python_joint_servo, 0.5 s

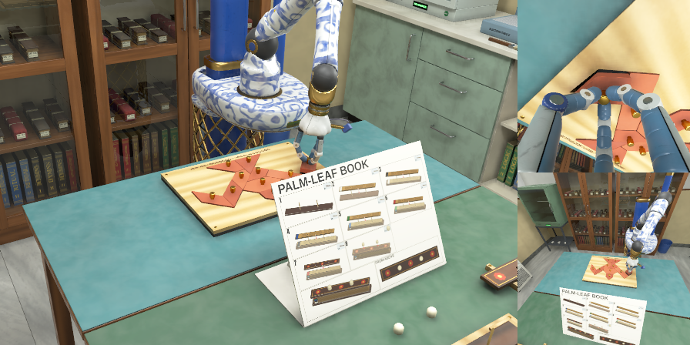R joints -20 37 -37 111 26 43 38, 477 -87 59, -4 -6 -100, 34 -94 5, 8, tips 0 -12 146, 11 6 146, -10 7 146. Torso joints 535. Base. Camera 1627 -1029 849, -72 48 -50, 53 85 4
arm.servo_j([-0.350, 0.649, -0.653, 1.935, 0.460, 0.747, 0.667])
arm.gripper.move(0.008)
arm.move_thumb(0.000, -0.012, 0.146)
arm.move_index(0.011, 0.006, 0.146)
arm.move_middle(-0.010, 0.007, 0.146)
torso.move(0.535)
base.move(0.000, 0.000, 0.000)

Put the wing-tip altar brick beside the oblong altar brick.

arm.servo_j([-0.351, 0.654, -0.649, 1.942, 0.466, 0.731, 0.669])
arm.gripper.move(0.005)
arm.move_thumb(0.000, 0.005, 0.136)
arm.move_index(-0.012, -0.007, 0.130)
arm.move_middle(0.012, -0.005, 0.130)
